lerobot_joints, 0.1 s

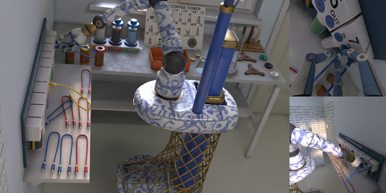R joints 80 49 55 104 -38 7 46, 600 -301 189, 74 -1 -67, 33 -87 38, 24, tips 0 -19 146, 19 11 148, -17 9 147. Torso joints 561. Base. Camera 508 1518 1253, -17 -79 -59, -98 11 14
{"j1.pos": 79.7, "j2.pos": 49.4, "j3.pos": 55.0, "j4.pos": 103.9, "j5.pos": -37.7, "j6.pos": 6.6, "j7.pos": 46.4, "grip.pos": 17, "thumb_x.pos": 0.0, "thumb_y.pos": -19.1, "thumb_z.pos": 146.2, "index_x.pos": 18.5, "index_y.pos": 10.5, "index_z.pos": 147.8, "middle_x.pos": -17.0, "middle_y.pos": 9.5, "middle_z.pos": 146.9, "t1.pos": 561.4, "forward.pos": 0.0, "left.pos": 0.0, "turn_left.pos": 0.0}

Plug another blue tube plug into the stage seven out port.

{"j1.pos": 79.1, "j2.pos": 46.2, "j3.pos": 54.2, "j4.pos": 104.4, "j5.pos": -35.0, "j6.pos": 8.6, "j7.pos": 49.5, "grip.pos": 14, "thumb_x.pos": 0.0, "thumb_y.pos": -19.4, "thumb_z.pos": 146.1, "index_x.pos": 12.5, "index_y.pos": 7.5, "index_z.pos": 145.8, "middle_x.pos": -16.8, "middle_y.pos": 9.4, "middle_z.pos": 147.1, "t1.pos": 561.5, "forward.pos": 0.1, "left.pos": 0.0, "turn_left.pos": 0.0}
